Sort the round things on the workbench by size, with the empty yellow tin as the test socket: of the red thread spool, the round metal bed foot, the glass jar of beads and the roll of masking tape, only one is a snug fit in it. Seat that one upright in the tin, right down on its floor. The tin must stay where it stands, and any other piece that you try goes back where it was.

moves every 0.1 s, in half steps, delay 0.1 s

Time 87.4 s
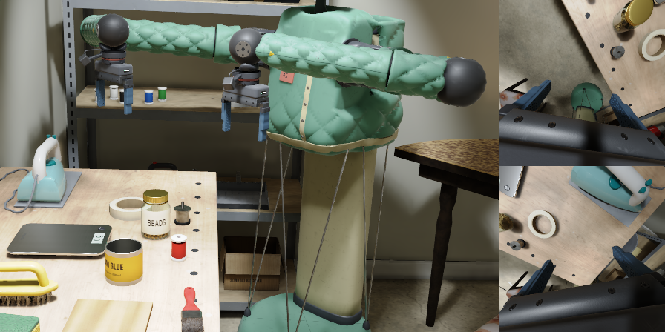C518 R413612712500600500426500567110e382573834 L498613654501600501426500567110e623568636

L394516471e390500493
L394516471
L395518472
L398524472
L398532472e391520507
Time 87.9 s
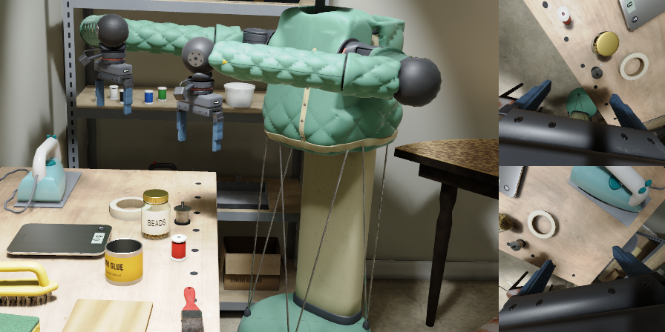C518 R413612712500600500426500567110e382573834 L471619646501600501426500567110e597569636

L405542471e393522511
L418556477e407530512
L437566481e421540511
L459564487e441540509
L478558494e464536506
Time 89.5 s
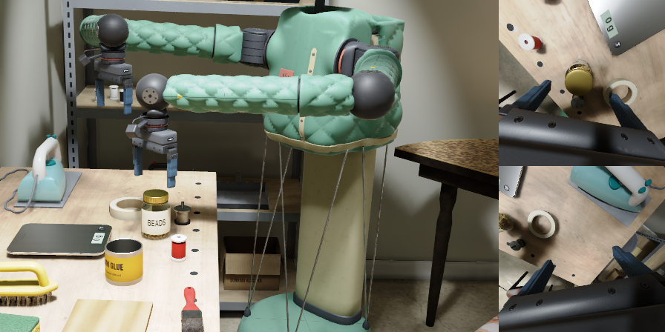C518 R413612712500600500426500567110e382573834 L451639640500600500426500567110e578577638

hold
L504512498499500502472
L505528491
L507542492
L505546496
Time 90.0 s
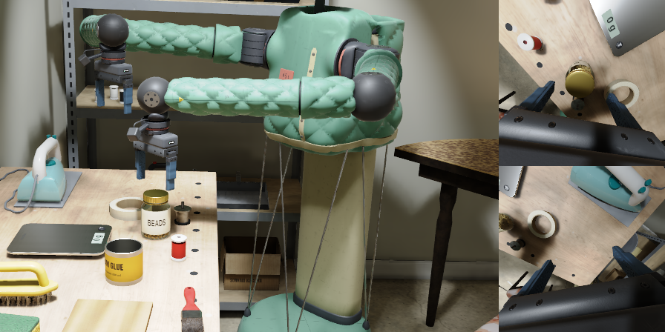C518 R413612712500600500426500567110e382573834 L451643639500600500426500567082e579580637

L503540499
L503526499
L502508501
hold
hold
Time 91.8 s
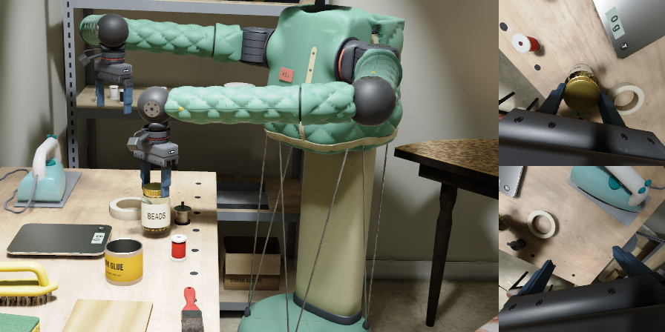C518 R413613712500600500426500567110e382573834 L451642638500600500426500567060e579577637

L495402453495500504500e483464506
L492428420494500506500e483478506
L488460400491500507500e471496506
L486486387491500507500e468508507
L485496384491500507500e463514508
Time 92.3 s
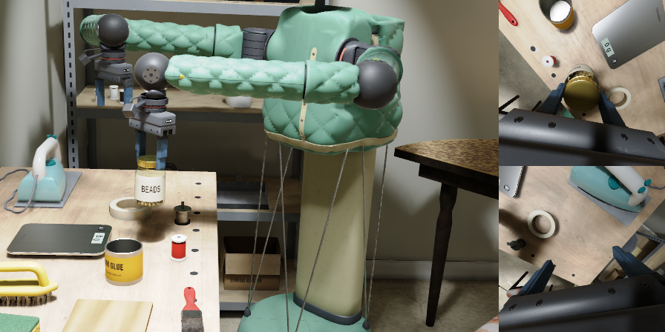C518 R413612712500600500426500567110e382573834 L449624621496600495426500567060e577571638

L486496382493500508500e457512509
L487496385491500507500e451512512
L488498388490500508500e448516513
L487500401490500508500e447520515
L492506423e447522515
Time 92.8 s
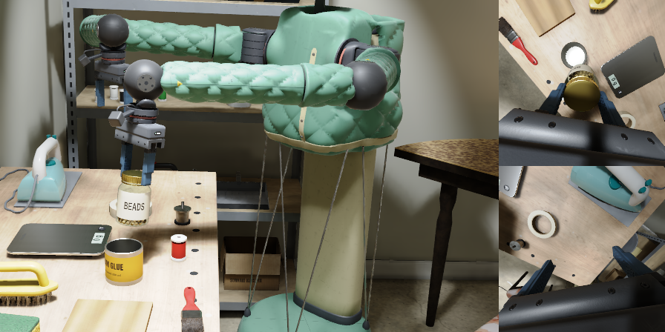C518 R413612712500600500426500567110e382573834 L445624592490599489426500567060e571572640

L495514453496500502500e448522513
L498514476
L501506491
hold
R503496502
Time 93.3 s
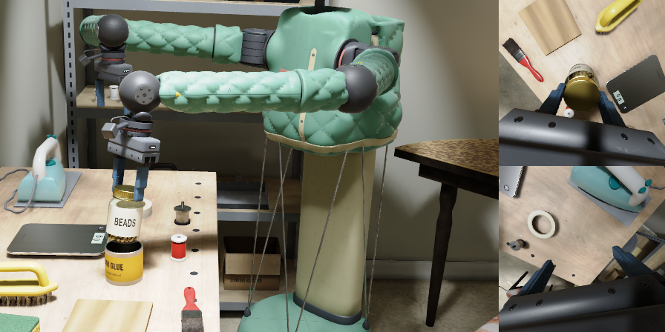C518 R413612712500600500426500567110e382573834 L443628582488599487426500567060e568574640

L503496502
hold
L503504502
L503514502497500501500
L505518503
L506514506
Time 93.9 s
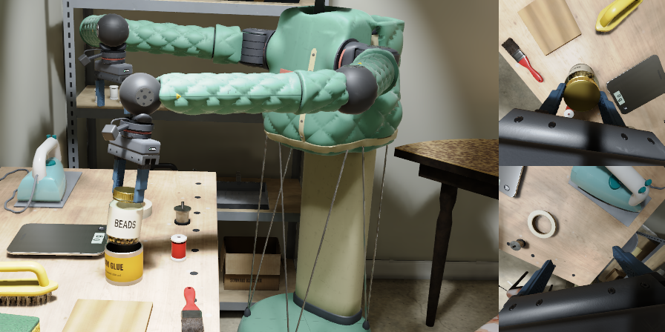C518 R413612712500600500426500567110e382573834 L444630582488598486426501567060e569575640

L508510507
L510510511
L506512506505500496500
L496516495511500490500
L486522489515500486500
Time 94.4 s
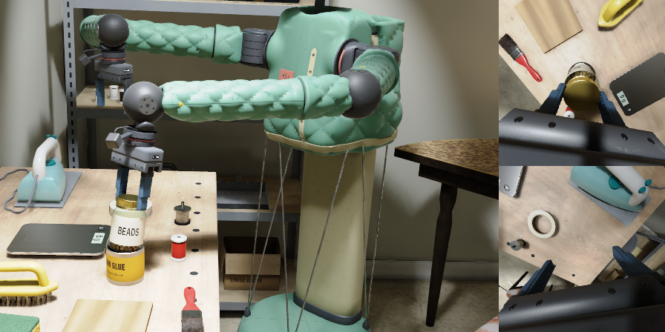C518 R413612712500600500426500567110e382573834 L445634583490599488426501567060e566578640

L485530486516500484500
L491536492512500488500
L498542496506500494500
L504540500e451530520
L506534501
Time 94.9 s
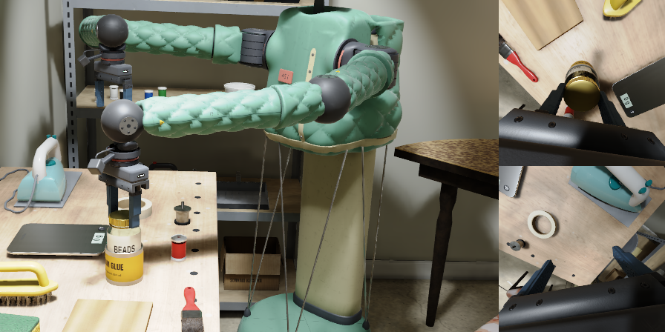C518 R412613712500600500426500567110e382573834 L442644580500600499426501567060e554583645

R504496500 L504524500
L502516501
L501508503
hold
hold
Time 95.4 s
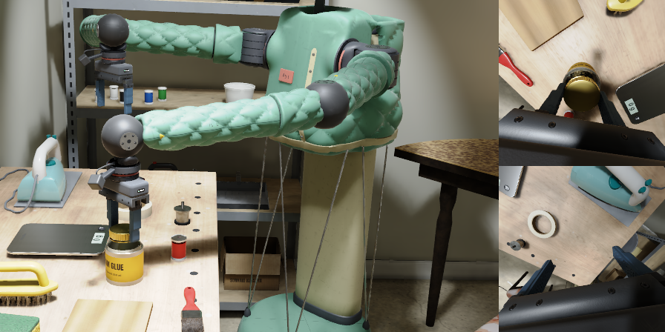C518 R413612712500600500426500567110e382573834 L442649580500600499426501567060e553585645

R503496502 L503500502500500500540
L503500502500500500540
L503500502500500500540
L503496502500500500522
hold
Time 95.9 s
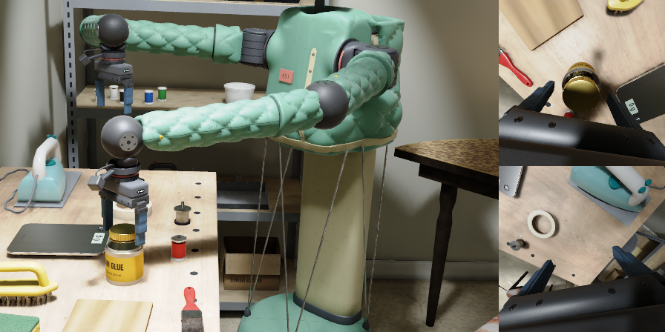C518 R413612712500600500426500567110e382573834 L442650580500600499426501567106e553585645

hold
hold
L503484502
L503466502
L503442502
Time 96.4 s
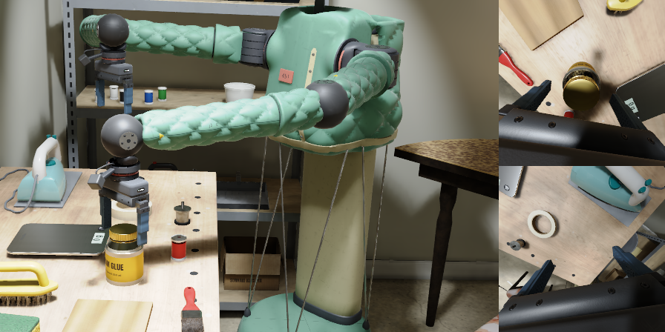C518 R413612712500600500426500567110e382573834 L442647580500600499426501567110e553584645

L505424503
L511410509e475466511
L518406517e494462506
L524414526e504466500
L526430527
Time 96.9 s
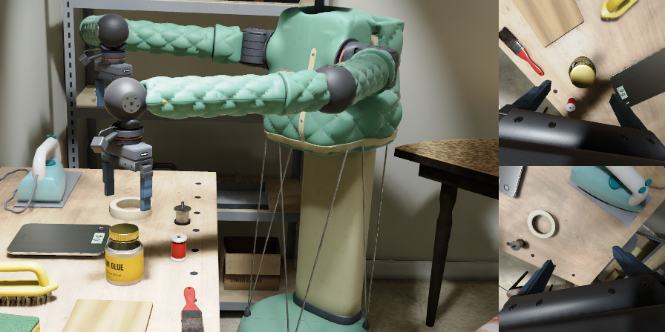C518 R413612712500600500426500567110e382572834 L444626583500600499426501567110e559573643

L523456521
hold
hold
L501500503
hold
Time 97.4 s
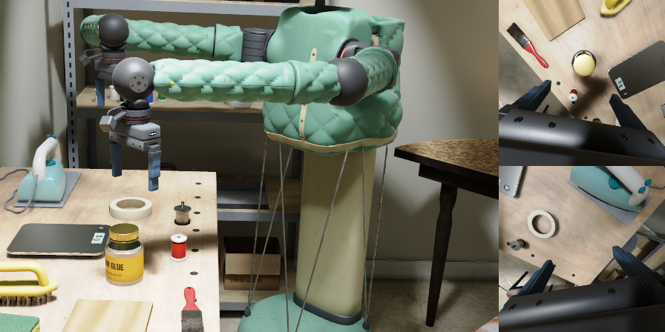C518 R413612712500600500426500567110e382573834 L447621586500600499426501567110e563571642

hold
hold
L504494505
hold
L503496502
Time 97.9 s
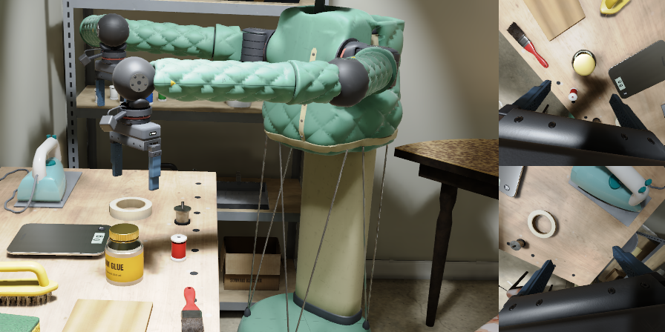C518 R413612712500600500426500567110e382573834 L447621586500600499426501567110e563571642

hold
hold
hold
hold
hold
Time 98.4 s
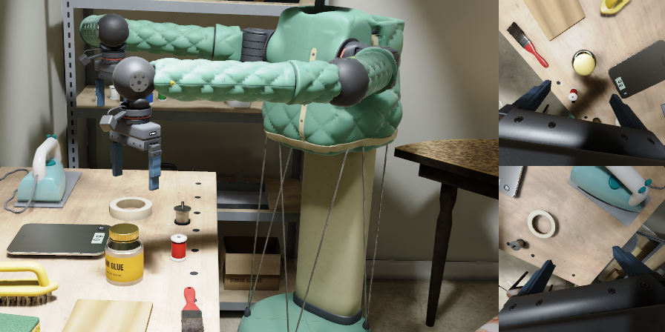C518 R413612712500600500426500567110e382573834 L447621586500600499426501567110e563571642

hold
hold
hold
hold
hold
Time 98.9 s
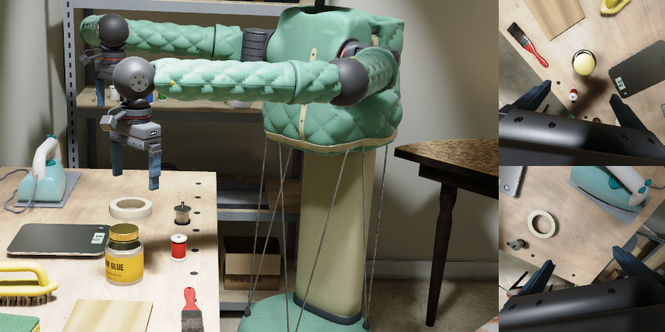C518 R413612712500600500426500567110e382573834 L447621586500600499426501567110e563571642

done
